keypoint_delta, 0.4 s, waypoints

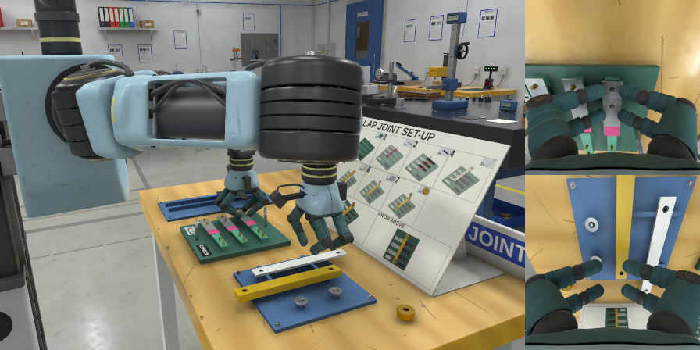R 92 338 669, 0 100 0, -40 0 92, 22, tips 19 -19 109, 19 19 109, -19 19 109, -19 -19 109. L -62 402 996, -2 100 -1, 92 2 40, 14, tips 19 15 108, 19 -16 109, -19 -16 109, -19 15 108. Base. Camera 425, -1 28 96, 100 2 0

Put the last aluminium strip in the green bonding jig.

R500500500502500496498500504t500500500i500500500m500500500r500499500 L500506500487499495513500507t500495497i500507495m500507495r500494496 B500500500
